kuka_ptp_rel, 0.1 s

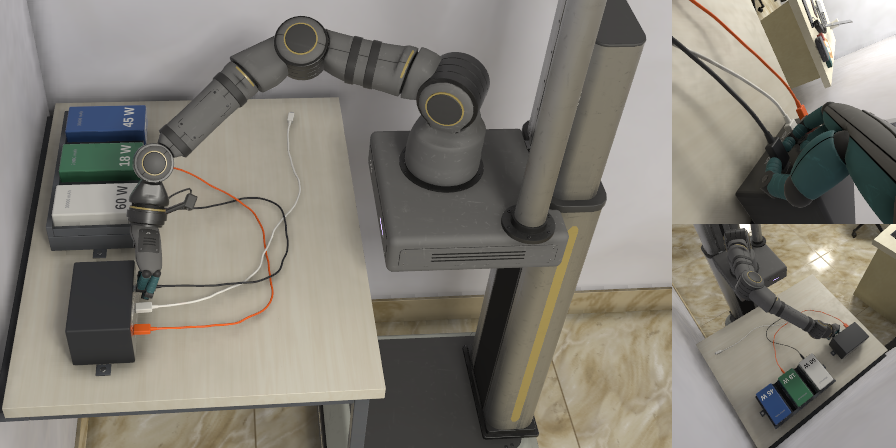R joints 26 80 57 70 -21 39 -97, 582 174 45, 28 8 -96, -12 99 5, 6, tips 18 25 91, 15 50 91, 5 38 53. Torso joints 576. Base. Camera 413 1276 1281, -10 -71 -70, -99 9 5

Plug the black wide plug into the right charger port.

GRIP(0.0)
